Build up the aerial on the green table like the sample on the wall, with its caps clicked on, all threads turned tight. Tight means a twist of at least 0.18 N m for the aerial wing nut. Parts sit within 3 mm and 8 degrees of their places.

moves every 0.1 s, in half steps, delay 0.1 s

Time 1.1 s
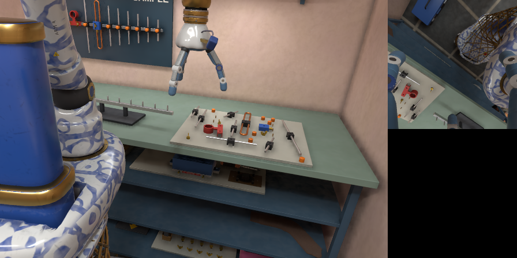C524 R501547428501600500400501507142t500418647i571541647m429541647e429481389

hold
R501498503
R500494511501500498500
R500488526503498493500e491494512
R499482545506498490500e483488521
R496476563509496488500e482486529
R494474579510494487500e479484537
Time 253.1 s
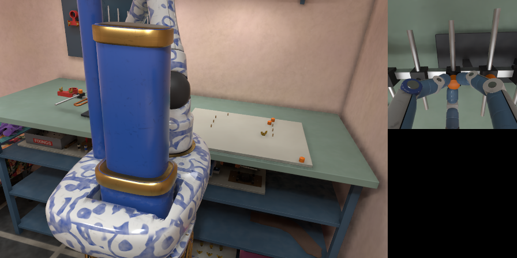C524 R435597542502600502435500576011t500488646i513507646m488507646e471488486

Ri501501500m499500500
Rt500499499i501501499m499500499
Rt500498499i501501499m499501499
Rt500494500i504502500m496502500
R500490500t500494500i504503500m495502500
R500474500t500489501i508505501m490505501
R513460501500502500500t500489500i508505500m491505500
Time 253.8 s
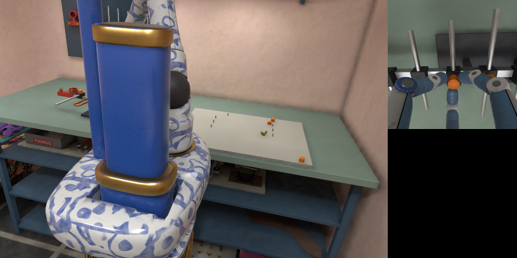C524 R435597542502600502435500576021t500483646i517510646m485509646e471488486

R534454501500508500500
R568462501500516500500t500496500
R607480502500524500500
R631494501499530502500m499501501
R641498502499534502500
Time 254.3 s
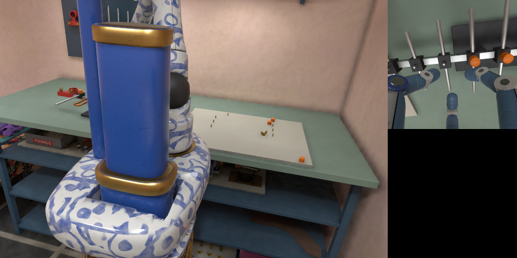C524 R450587543502600502444499583043t500471646i525515646m475514646e478482479

R643498503500534500500
R644500501498534499500
R644502501498534499500
R646504502500534500500
R646508502501536498500
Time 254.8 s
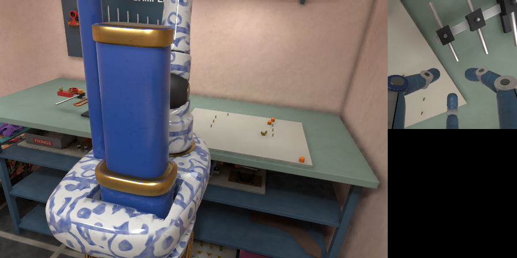C524 R489587543500600501473499596044t500470646i526515646m474515647e489480475

R643516503501536498500
R641524502500534500500
R643528503500534500500
R643528503501534498500
R641528502499534497500
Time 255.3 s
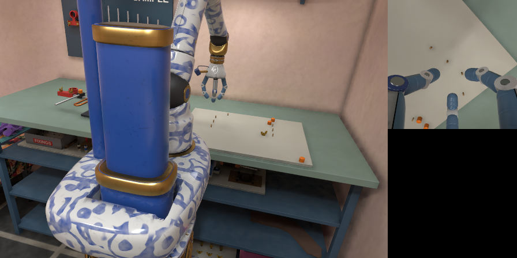C524 R529592543500600501506499600044t500470646i526515646m474515647e503485480

R641530502498534499500
R641532502501534498500
R639530503501534498500
R630528504501532498500
R617526504501528498500
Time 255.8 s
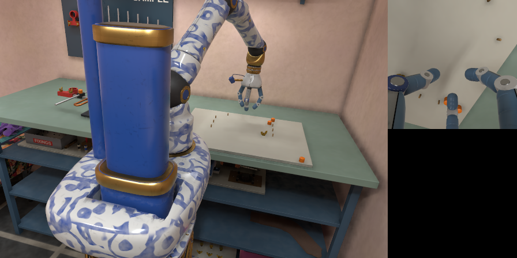C524 R568600543499600500538501593044t500470646i526515646m474515647e522500490

R595522504503522499500
R568516503503516499500
R542510504501512498500
R522504504
hold
